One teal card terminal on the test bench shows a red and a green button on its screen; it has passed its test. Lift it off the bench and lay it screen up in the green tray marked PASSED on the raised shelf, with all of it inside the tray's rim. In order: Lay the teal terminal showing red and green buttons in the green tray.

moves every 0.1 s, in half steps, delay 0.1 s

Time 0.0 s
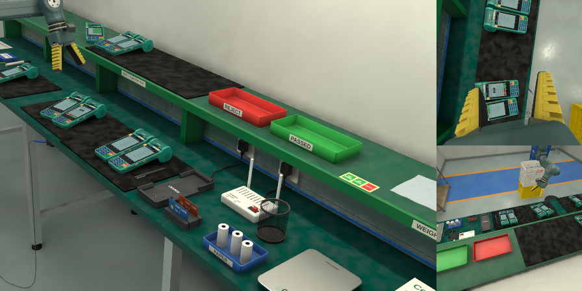C525 R380647697533593481456497410092e298593669

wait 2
R498500500
R498500502 B500499500
R497500505 B500498500
R497500505 B500497500
R495500505 B500496500
R495500505 B500495500
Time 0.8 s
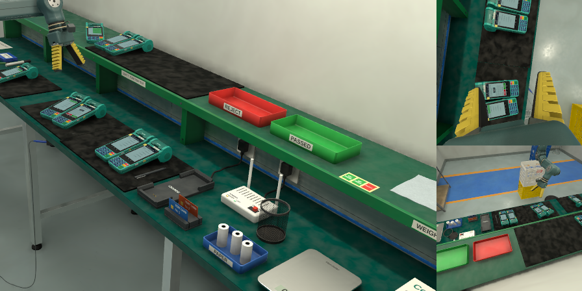C525 R380647697533593481456497410092e299593668

R493500507 B500495500
R493500507 B500495500
R491500509 B500494500
R491500509 B500493500
R489500512 B500493500
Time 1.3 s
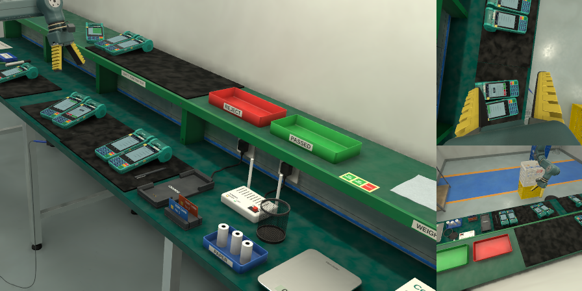C525 R380647697533593481456497410092e301593665

R489500512 B500492500
R487500512 B500491500
R487500512 B500491500
R488500516 B500491500
R486500516 B500490500
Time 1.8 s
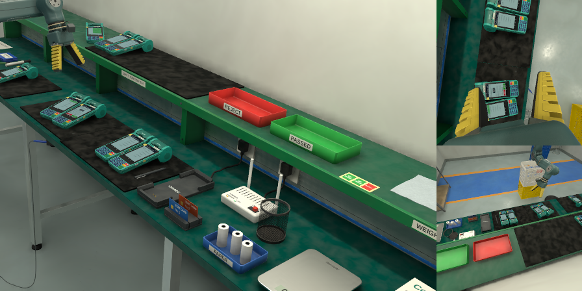C525 R380647697533593481456497410092e305592659

R486500516 B500489500
R484500516 B500488500
R484500518 B500488501
R484500516 B500488501
R482502519 B500487500
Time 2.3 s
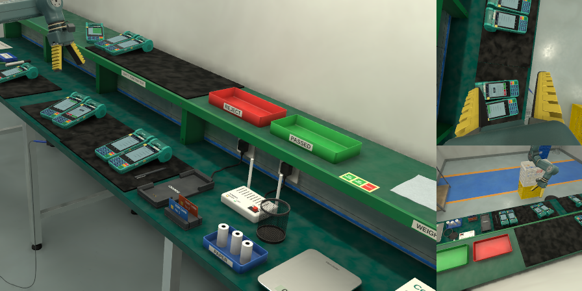C525 R380647697533592481456497410092e312592653

R481500521 B500486500
R481500521 B500486500
R481500521 B500486500
R481500521 B500486500
R481500521 B500485500
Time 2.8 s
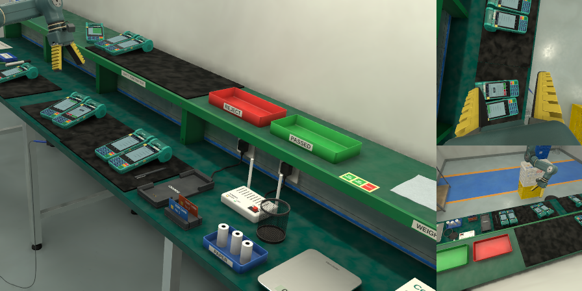C525 R380647698533592481456497410092e322593645

R479500523 B500484500
R479500523 B500484500
R477500523 B500484500
R477500525 B500484500
R477500523 B500483500
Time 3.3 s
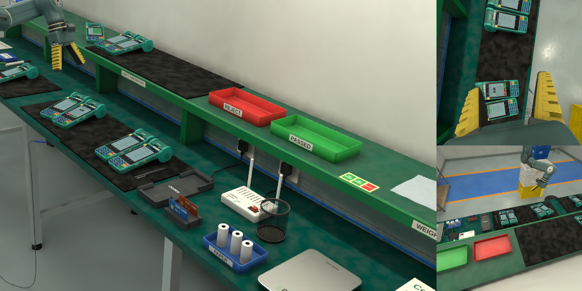C525 R379647698533592481456497410092e332593640

R477502525 B500483500
R477502523 B500483501
R475500526 B500483501
R475500526 B500482500
R477500525 B500482500
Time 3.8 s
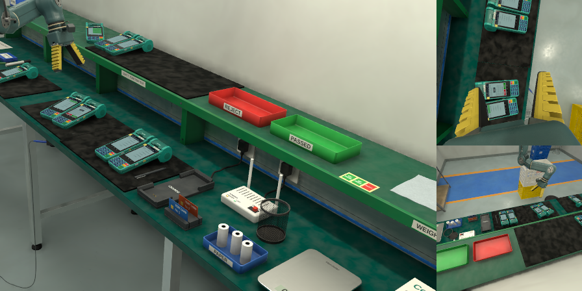C525 R379647698533592481457497410092e340594637

R477500525 B500482500
R475500528 B500483500
R475500526 B500482500
R474498528 B500482500
R475500524 B500482500
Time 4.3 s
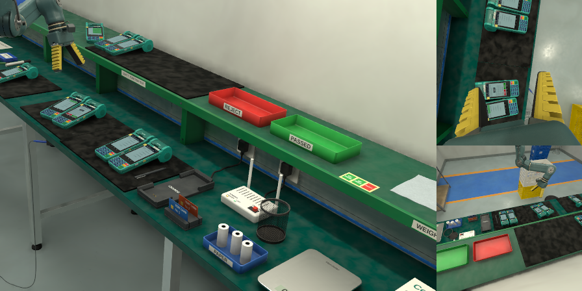C525 R379647698533593481456497410092e349595635

R475500528 B500482500
R475500526 B500482500
R475500526 B500482500
R475500528 B500482501
R477500525 B500482501
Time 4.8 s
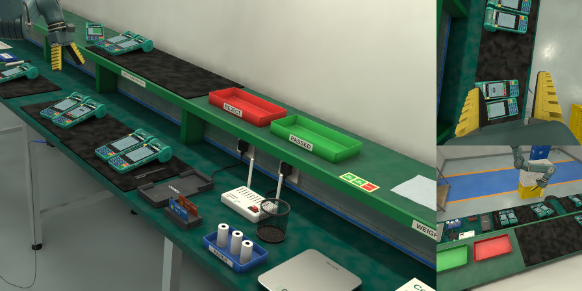C525 R379647698533593481456497410092e357596634

R475500526 B500483500
R475500524 B500483500
R475500526 B500483500
R477500523 B500483500
R477500525 B500483500
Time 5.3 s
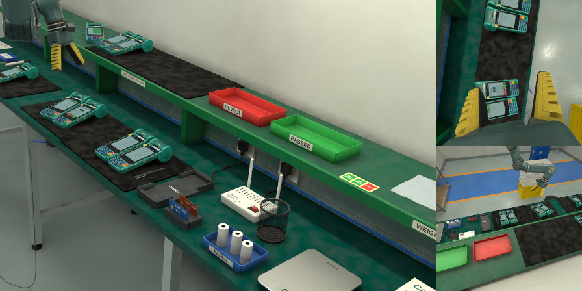C525 R379647698533593481457497410092e363597634

R479500525 B500483500
R479500523 B500484500
R477500523 B500484500
R477500523 B500485500
R479500521 B500485500
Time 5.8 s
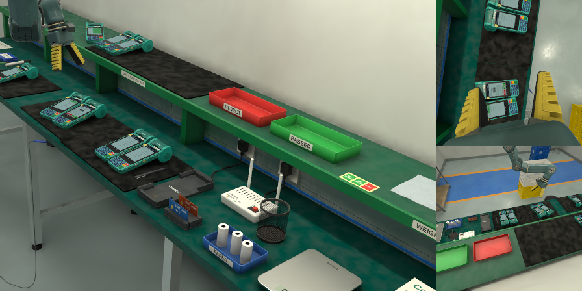C525 R379647698533593481457497410092e366597635

R479500521 B500485500
R481500521 B500485501
R483500521 B499486501
R483500521 B499487500
R482500517 B500487500
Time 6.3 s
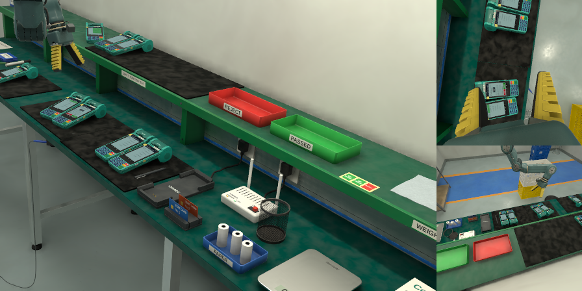C525 R379647697533593481457497410092e369596635

R482500519 B501487500
R482500517 B500488500
R484500518 B499489500
R484500516 B500489500
R486500516 B501489500
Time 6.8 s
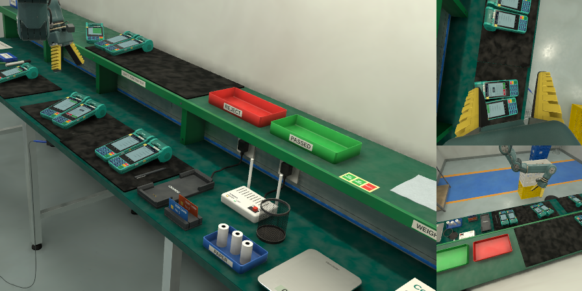C525 R379647697533593481457497410092e371595635

R488500514 B500490500
R487500512 B499491500
R487500512 B500492500
R487500512 B500492500
R489500512 B500492500
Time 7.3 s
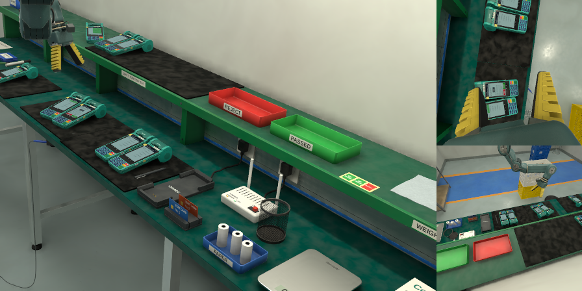C525 R379647697533593481457497410092e373595635

R489500510 B500493500
R493498511 B500494500
R491500507 B500495500
R495500507 B500495500
R495500507 B500496500
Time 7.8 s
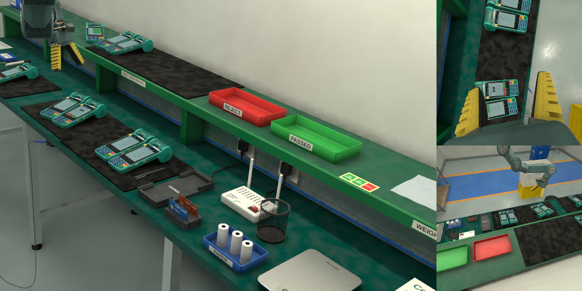C525 R379647697533593481457497410092e374594635

R495500505 B500496500
R495500505 B500497500
B500498500
R498500502 B500499500
R498500502
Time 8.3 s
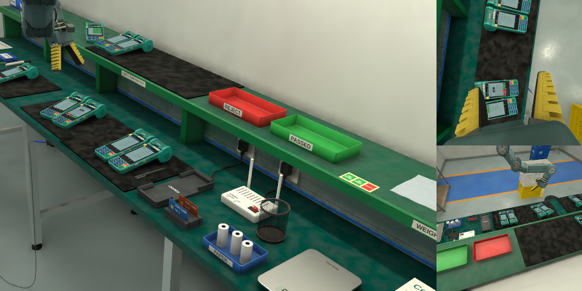C525 R379647697533593481457497410092e374594635

hold
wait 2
R500500500
R498502502
R495506505503500504500
R487510510507502509500
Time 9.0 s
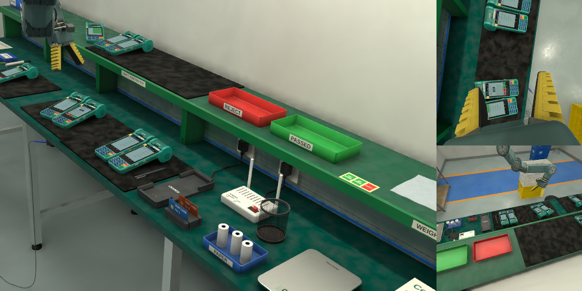C525 R379647698533593481457497410092e374593636

R480516515512504515500
R471520522515504518500
R463524527517506524500
R454524534522508529500
R445524538525510535500e507498489
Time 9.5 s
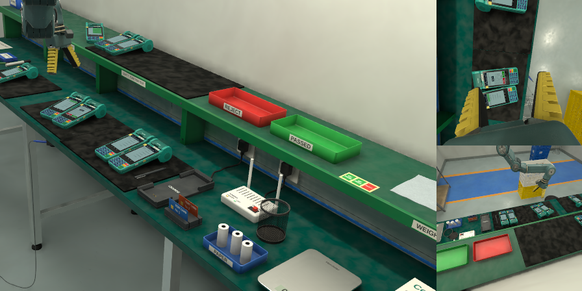C525 R372652703519598490454500411092e375594635

R433522541526514541500
R425516544528518545500
R419512541529522549500
R412506536526526555500
R409498531524530561500
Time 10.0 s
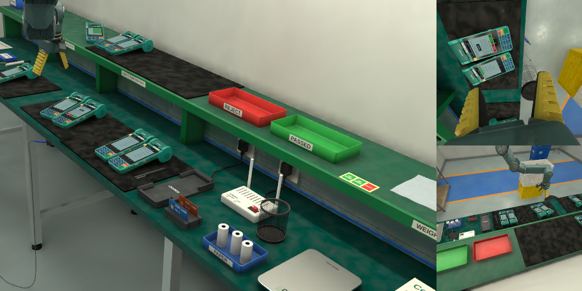C525 R355657714484598514441502419092e376595631

R411490526521534566500
R420486517517540568500
R431478515514546571500
R447468513510550573500
R470462514506556574500
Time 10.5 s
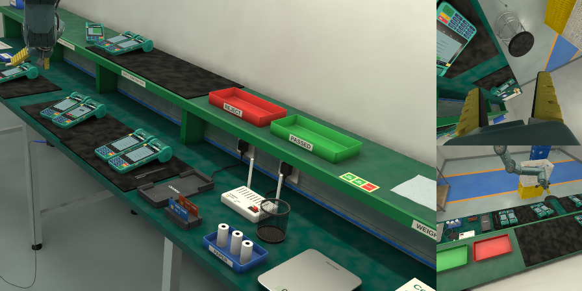C525 R332654721441566547422470445092e380598620

R494460515502562574500
R520464515500566575500
R545464516498568575500
R564462522496572577500
R578458528495576579500
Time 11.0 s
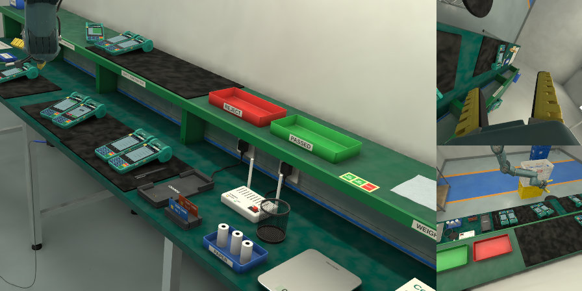C525 R334645725446529579436425483092e384599611

R589454534495580579500e500472502
R600458539493584582500e499492504
R608466534490586586500
R604478520488582586500
R593496503487580584500
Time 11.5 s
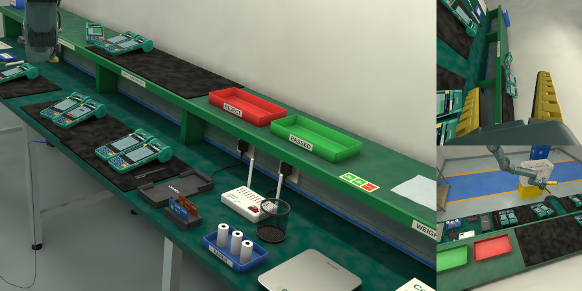C525 R361633734506513599514402512092e384592613

R579510489487576581500
R560520478486570577500
R542526468483566571500
R524526466485560567500
R512522470487556564500
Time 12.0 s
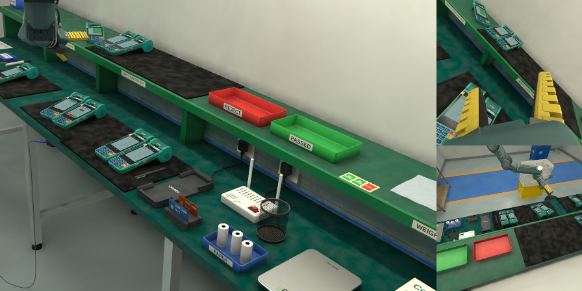C525 R378637728546545577577437491092e382590618

R505518475490552562500
R498510484493546555500e499502520
R494504489497542549500
R495500495498536545500
R496496499499530538500
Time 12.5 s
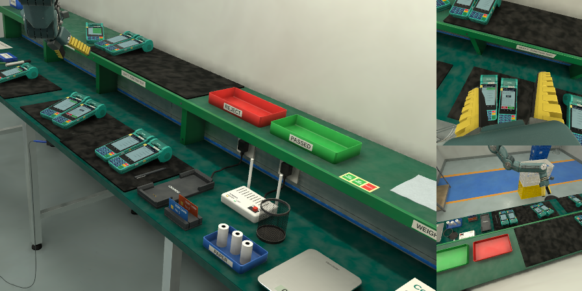C525 R378641723543573554588481457092e382590622

R496496501498524531500
R496496501499520522500
R498498500500514514500
hold
R500500500500502502500
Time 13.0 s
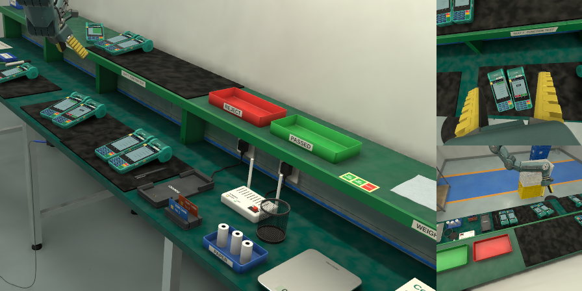C525 R377640723535582546581499441092e382589624

hold
hold
hold
R500508500
R500518500e500534500
R500530500e502548498
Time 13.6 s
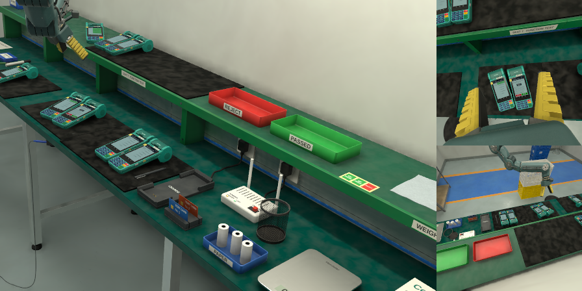C525 R377642723534582546580500441092e382592625

R500542500e500552500
R500550500e500550500
R500558500e500552500
R500560500e500550500
R500554500e500548500
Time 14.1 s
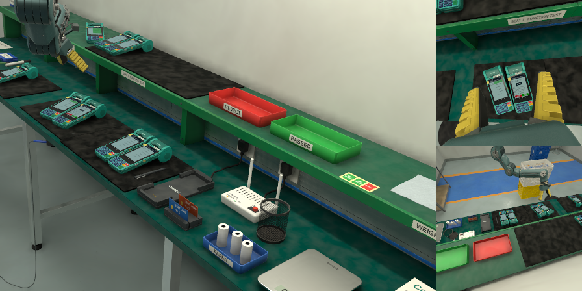C525 R377654723534582546580500441092e382603625

R500546500e500546500
R498544500e500546500
R500546500e500546500
R500544500e500546500
R500544500e500544500
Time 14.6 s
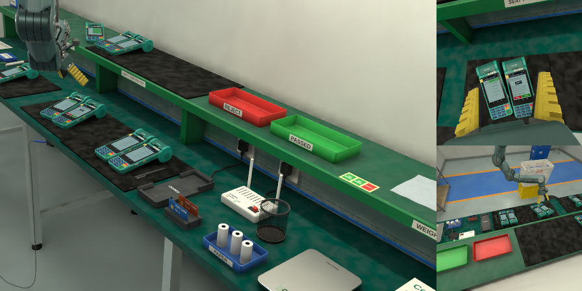C525 R377668723534582546580500441092e382618625

R500542500e500544500
R500542500e500544500
R500542500e500544500
R500544500e500544500
R500542500e500544500
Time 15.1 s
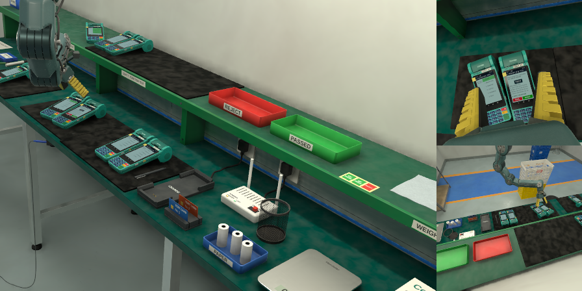C525 R377679723534582546581500441092e382627625

R500536500e500542500
R500524500e500534500
R500512500e500518500
hold
hold
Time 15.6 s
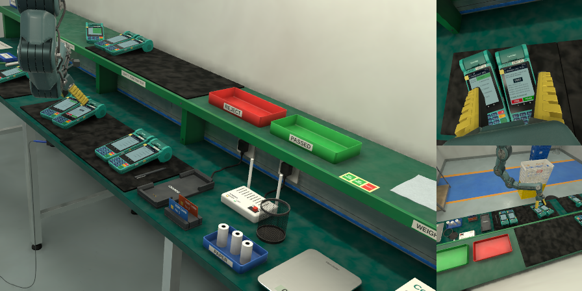C525 R377685723534582546581500441092e382637625

hold
hold
R516518496
R531536494
R539548491
R533546493
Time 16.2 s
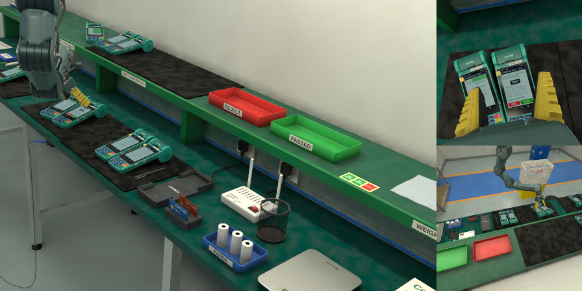C525 R380689722534582546580500441092e383637623

R522540497
R510532499
R508522497
R513520492
R516518488
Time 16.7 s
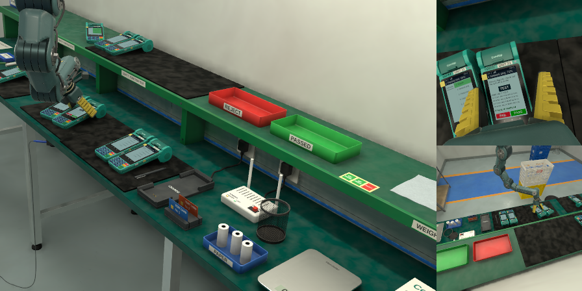C525 R385696721532581548581502441092e384638621

R518516485
R520516483
R526516480
R523514479
R519514479
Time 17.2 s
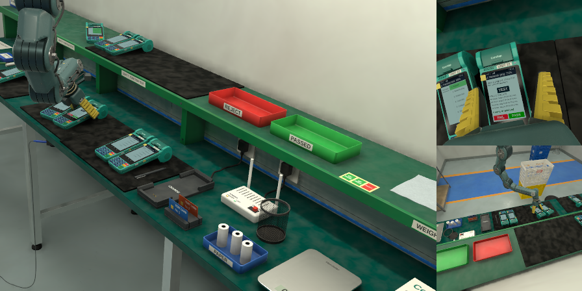C525 R388697720532581548581503441092e384639618

R514512484
R505510489
R503510492
hold
hold
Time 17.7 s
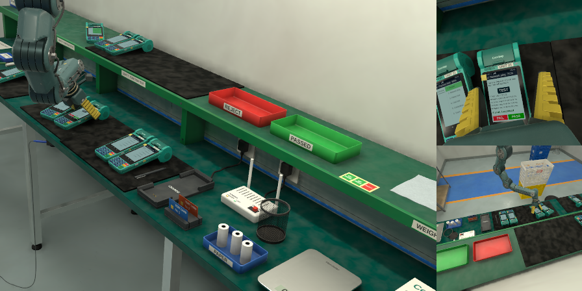C525 R389697719533581548580502441092e384639618

R505492491
R503476492
R496468501498504498500
R487478508498510500500
R485504510500510500500
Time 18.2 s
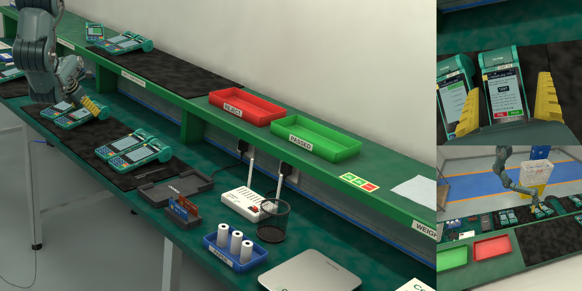C525 R389693718535582546580500440092e384638618

R489528506500508500500
R494532503
R498524502
R500514500500500500500
hold
